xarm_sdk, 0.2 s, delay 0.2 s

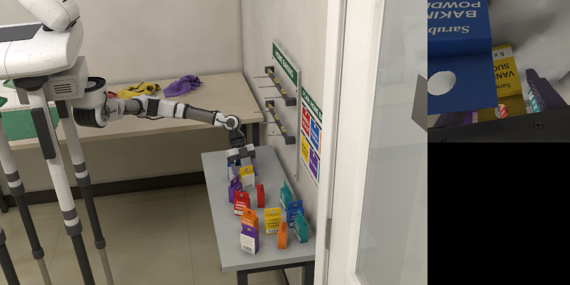R 787 32 58, 13 -54 -83, 97 24 0, 74. Base. Camera 506 -1520 1093, 9 87 -48, 99 -14 -7
arm.set_servo_cartesian([786.9, 32.4, 57.8, -179.8, 33.8, 104.0])
arm.set_gripper_position(575)
base.move(0.0, 0.0, 0.0)

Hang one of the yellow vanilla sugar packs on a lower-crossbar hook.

arm.set_servo_cartesian([786.7, 32.4, 58.0, -180.0, 33.9, 103.9])
arm.set_gripper_position(413)
